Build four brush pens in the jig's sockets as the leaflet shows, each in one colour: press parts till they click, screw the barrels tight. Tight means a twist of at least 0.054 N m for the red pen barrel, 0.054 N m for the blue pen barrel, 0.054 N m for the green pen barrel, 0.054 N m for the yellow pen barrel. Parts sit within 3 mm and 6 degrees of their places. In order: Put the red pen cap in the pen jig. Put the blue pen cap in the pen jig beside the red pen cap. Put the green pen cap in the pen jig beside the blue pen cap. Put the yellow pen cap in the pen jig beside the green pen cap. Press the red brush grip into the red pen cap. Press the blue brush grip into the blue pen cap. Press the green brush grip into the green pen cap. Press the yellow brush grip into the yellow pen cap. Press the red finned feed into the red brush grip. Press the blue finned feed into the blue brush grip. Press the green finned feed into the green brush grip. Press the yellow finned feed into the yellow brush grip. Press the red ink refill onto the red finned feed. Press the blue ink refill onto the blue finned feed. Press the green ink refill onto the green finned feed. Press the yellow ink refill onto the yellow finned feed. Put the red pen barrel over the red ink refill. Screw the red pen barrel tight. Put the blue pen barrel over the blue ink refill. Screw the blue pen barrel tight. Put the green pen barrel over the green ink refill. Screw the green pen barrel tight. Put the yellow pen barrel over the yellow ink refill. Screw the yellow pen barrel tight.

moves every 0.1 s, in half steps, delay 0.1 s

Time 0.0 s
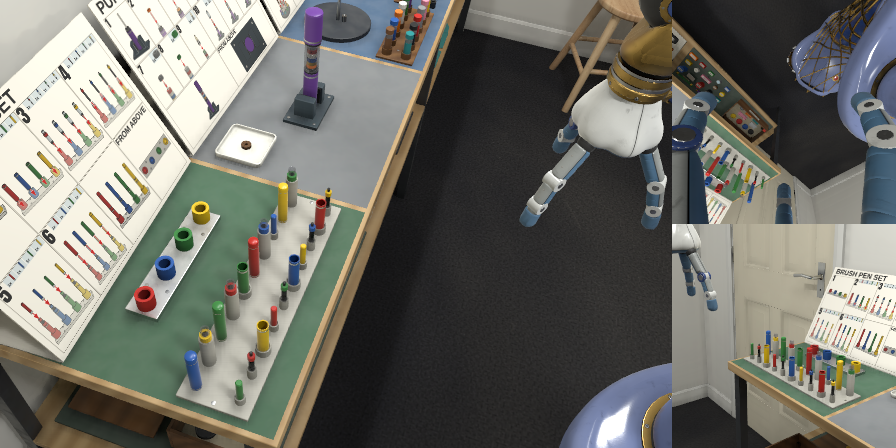C549 R581628378500600500503500400142t500418647i571541647m429541647e650556337

hold
B503500497
B510499489
B519498478
B528497468
B536496459
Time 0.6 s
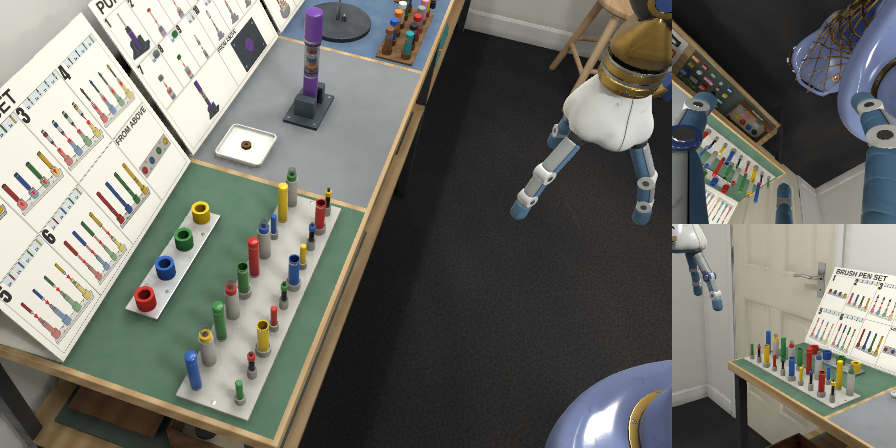C549 R579628380499600500500500400142t500418647i571541647m429541647e647556336

B542495453
B546494448
B548494446
B547494447
B544495451
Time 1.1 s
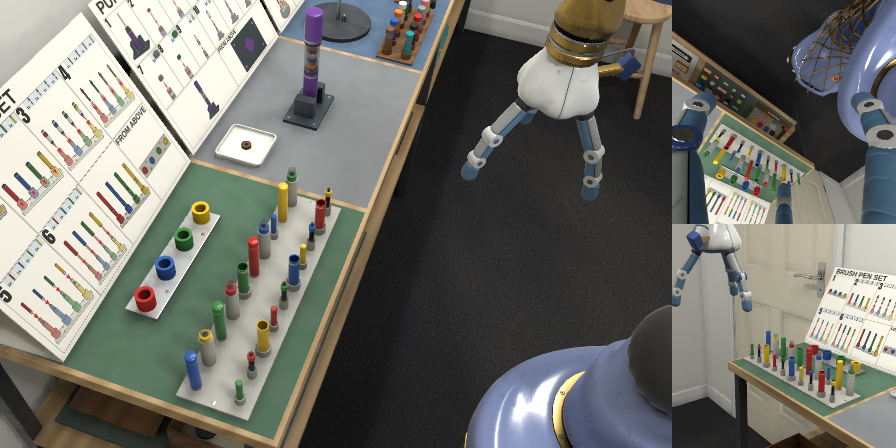C549 R567628393500600500481500402142t500418647i571541647m429541647e628556337

B538495457
B531496465
B523498474
B513499486
hold
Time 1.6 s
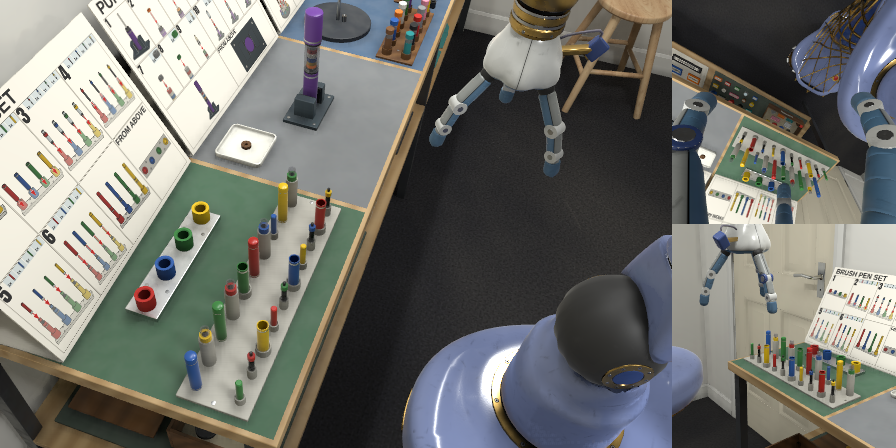C549 R561628403500600500469500405142t500418647i571541647m429541647e612556340

hold
hold
hold
hold
hold
